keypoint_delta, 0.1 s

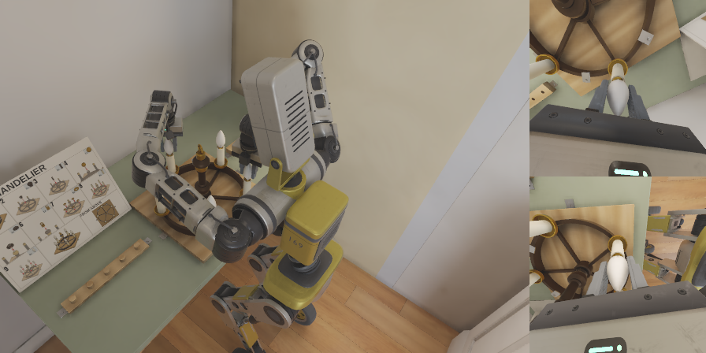R 22 964 892, 0 100 0, 89 0 -46, 33. L -265 966 993, 0 100 0, -99 0 -12, 33. Base. Camera 1147, 6 74 67, 100 -8 0

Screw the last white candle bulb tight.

R500501500488500506512500494 L500501500487500498513500501 B500500500
